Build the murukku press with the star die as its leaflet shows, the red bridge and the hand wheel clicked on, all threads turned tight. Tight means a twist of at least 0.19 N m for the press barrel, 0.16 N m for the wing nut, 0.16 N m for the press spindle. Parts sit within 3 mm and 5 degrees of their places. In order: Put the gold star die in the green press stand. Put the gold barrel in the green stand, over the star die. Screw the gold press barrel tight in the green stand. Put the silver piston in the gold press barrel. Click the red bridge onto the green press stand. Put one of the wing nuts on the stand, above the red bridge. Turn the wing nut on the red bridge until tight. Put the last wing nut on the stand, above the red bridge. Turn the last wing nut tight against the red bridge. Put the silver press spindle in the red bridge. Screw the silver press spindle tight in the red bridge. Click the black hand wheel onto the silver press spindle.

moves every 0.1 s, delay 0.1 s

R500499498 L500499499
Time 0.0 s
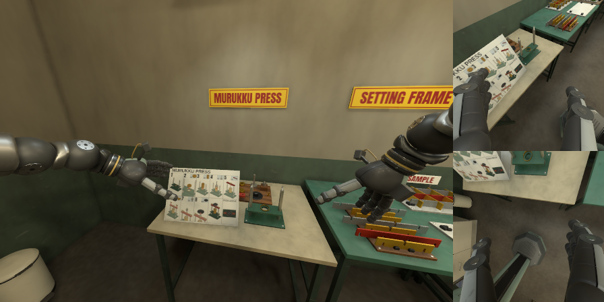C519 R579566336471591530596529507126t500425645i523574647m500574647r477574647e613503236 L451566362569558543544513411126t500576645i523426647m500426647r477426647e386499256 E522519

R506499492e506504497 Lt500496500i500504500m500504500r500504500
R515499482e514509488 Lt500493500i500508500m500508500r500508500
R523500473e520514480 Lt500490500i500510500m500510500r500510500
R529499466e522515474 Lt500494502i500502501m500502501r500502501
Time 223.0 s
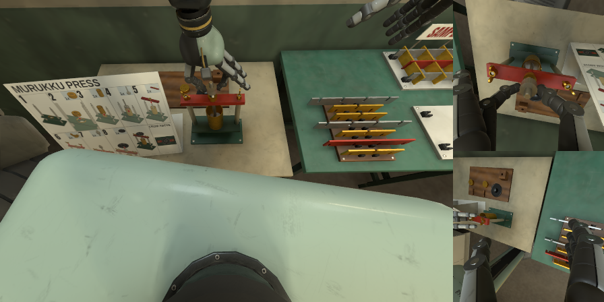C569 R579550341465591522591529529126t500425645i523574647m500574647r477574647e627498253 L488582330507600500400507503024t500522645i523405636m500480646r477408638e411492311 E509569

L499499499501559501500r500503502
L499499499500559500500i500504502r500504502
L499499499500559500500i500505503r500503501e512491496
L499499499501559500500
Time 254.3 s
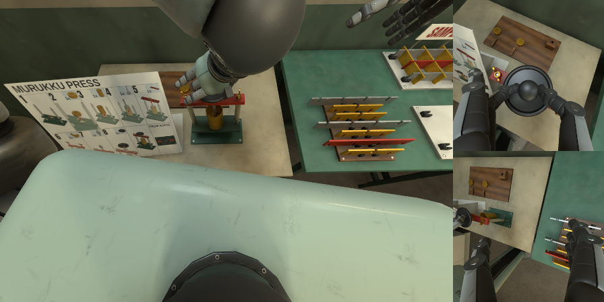C569 R579550341465591522591529529126t500425645i523574647m500574647r477574647e626498254 L488579330475581553592502539025t500523644i523417643m500479646r477421645e450473296 E509569

L499513498
L499516498
L499520498
L499520498
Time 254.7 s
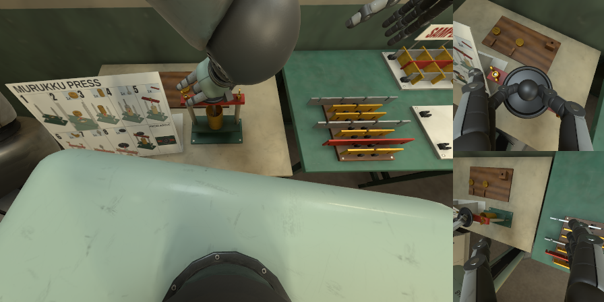C569 R579550342465591522591529529126t500425645i523574647m500574647r477574647e626498255 L489581331475579555592500540025t500522643i523417643m500478645r477421645e452474299 E509569

L499518498
L499508498e502502500
L499498497
L499497497
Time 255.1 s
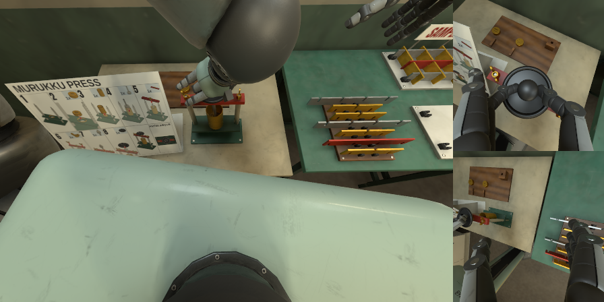C569 R579550342465591522591529529126t500425645i523574647m500574647r477574647e626498254 L489581330475580554592501540025t500522643i523417643m500478645r477421645e452474298 E509569

L499497497
hold
hold
L499499498
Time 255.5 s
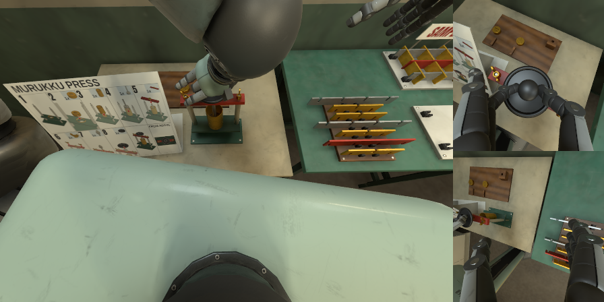C569 R579549341465591522591529529126t500425645i523574647m500574647r477574647e626498253 L488580330475581553592502540025t500522644i523417643m500479646r477421645e451473297 E509569

hold
hold
hold
L499499499
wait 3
Li500495497m500535483r500501500
Lt500489497i500497499m500518494
Lt500501500i500501500m500501500r500499500
